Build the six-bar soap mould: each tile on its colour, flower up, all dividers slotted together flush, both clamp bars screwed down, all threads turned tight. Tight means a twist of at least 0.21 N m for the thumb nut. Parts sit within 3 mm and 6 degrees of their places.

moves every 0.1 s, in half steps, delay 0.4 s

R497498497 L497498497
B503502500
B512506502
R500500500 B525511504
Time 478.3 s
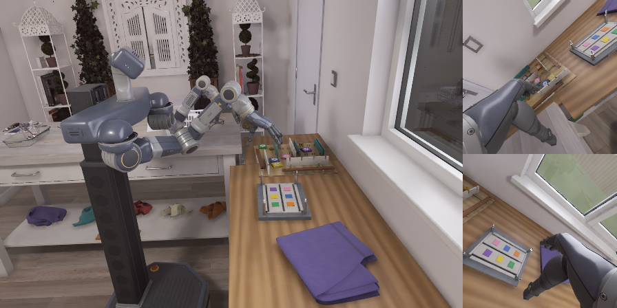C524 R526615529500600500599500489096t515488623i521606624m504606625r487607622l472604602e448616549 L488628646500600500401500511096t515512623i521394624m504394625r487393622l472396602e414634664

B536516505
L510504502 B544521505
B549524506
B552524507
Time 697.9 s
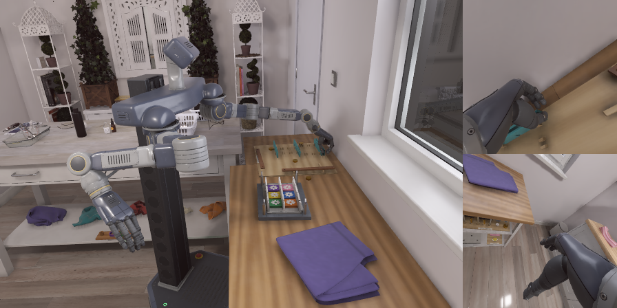C524 R419641430500600500579500439096t515488623i521606624m504606625r487607622l472604602e468585443 L623681654500600500400500500012t515467625i524440626m506440625r490460566l479461559e520620661

L499500511
L498498510t499500500
L497498511
L498498513
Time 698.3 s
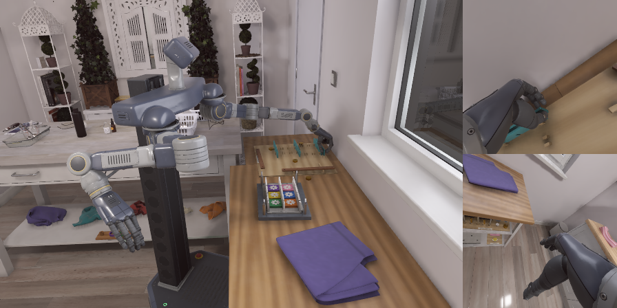C524 R419641430500600500579500439096t515488623i521606624m504606625r487607622l472604602e468585443 L623681657500600500400500500012t516467625i524440626m506440625r490460566l479461559e520620662

L498498513
L498498510
L497498511
L498498513
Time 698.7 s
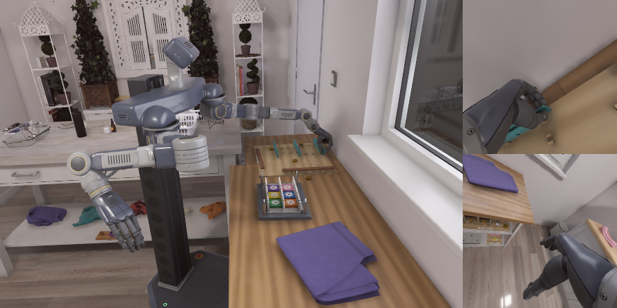C524 R419641430500600500579500439096t515488623i521606624m504606625r487607622l472604602e468585443 L623681660500600500400500500012t515467625i524440626m506440625r490460566l479461559e520620661

L498498513
L498498510
L498498510
L498498513
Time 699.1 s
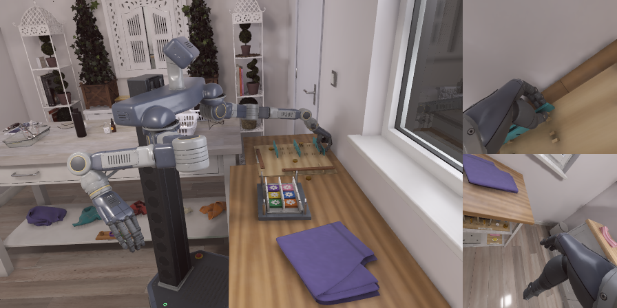C524 R419641430500600500579500439096t515488623i521606624m504606625r487607622l472604602e468585443 L623681662500600500400500500012t515467625i524440626m506440625r490460566l479461559e520621661

L498498513
L498498510
L498498510
L498498513
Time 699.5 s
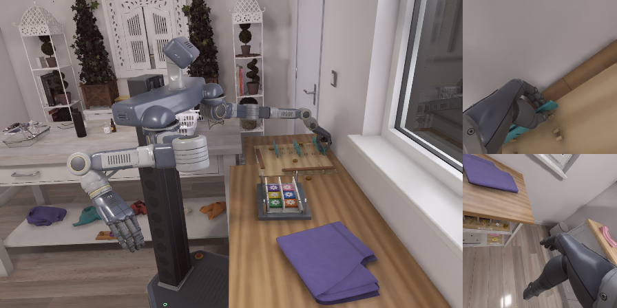C524 R419641430500600500579500439096t515488623i521606624m504606625r487607622l472604602e468585443 L623681664500600500400500500012t515467625i524440626m506440625r490460566l479461559e520621661

L498498513
L498498510
L497498506
hold
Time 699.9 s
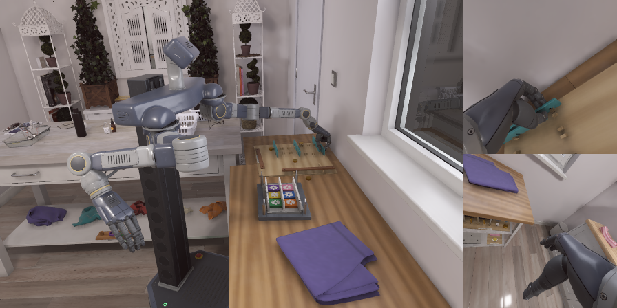C524 R419641430500600500579500439096t515488623i521606624m504606625r487607622l472604602e468585443 L623681667500600500400500500012t515467625i524440626m506440625r490460566l479461559e520621661

hold
hold
hold
hold
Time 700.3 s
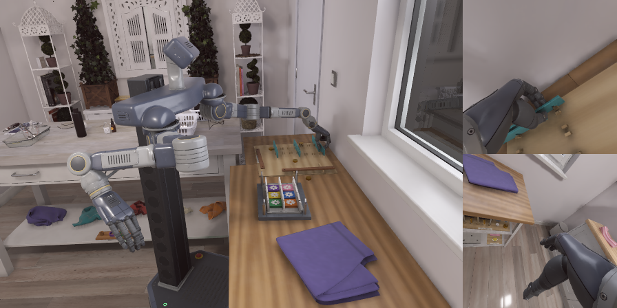C524 R419641430500600500579500439096t515488623i521606624m504606625r487607622l472604602e468585443 L623681669500600500400500500012t515467625i524440626m506440625r490460566l479461559e521621661

hold
L499498499t500494500i500506500m500505500
hold
L499498499t500494500i500507500m500505500
Lt500498500m500505500
Lt501494498i499504498m500502499
Lt502486495i498507497m500505497r500500498l500500498
Lt503478491i497510495m499508495r500500497
